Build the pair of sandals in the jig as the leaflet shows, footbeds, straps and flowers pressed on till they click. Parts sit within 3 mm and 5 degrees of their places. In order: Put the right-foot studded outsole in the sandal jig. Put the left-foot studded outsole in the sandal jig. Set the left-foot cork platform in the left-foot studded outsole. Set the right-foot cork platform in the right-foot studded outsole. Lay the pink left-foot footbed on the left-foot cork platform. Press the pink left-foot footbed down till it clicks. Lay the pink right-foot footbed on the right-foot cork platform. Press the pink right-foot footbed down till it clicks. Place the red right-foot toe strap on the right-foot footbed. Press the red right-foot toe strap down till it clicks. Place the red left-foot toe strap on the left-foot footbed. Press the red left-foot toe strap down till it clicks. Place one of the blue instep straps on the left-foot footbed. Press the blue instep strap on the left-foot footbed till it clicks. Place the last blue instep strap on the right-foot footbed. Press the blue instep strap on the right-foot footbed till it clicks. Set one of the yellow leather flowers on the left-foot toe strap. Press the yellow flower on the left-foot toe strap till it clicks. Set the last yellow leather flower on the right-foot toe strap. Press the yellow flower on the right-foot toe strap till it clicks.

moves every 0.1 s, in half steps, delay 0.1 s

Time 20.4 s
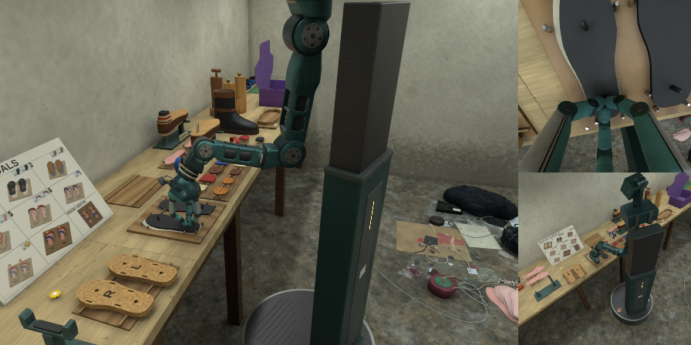C526 R446661482500600500587500550002t500491652i508504653m491505652e525611507

Rt500499500i501501500m499501500
Rt500498499i501501499m499501499
Rt500495499i506503499m495503499
Rt500493500i507504499m494503500
Ri505503500
Rm498501501
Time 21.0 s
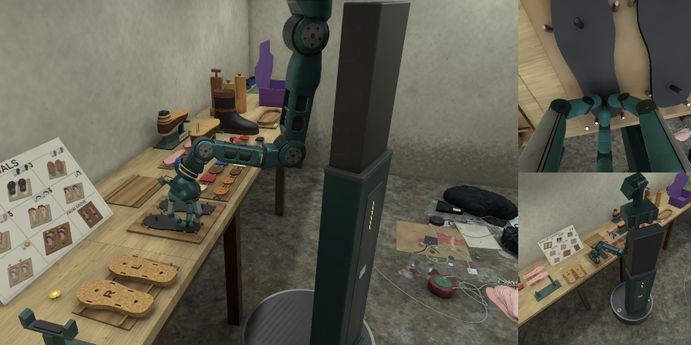C526 R446661482500600500587500550017t500483652i514508652m485508651e525611507

R500496500
R502478501
R499456497t500496500i504502500m497502500
R495440475500494500500t500491500i508505500m492505500
R492434448500486500500t500486500i512507500m488507500
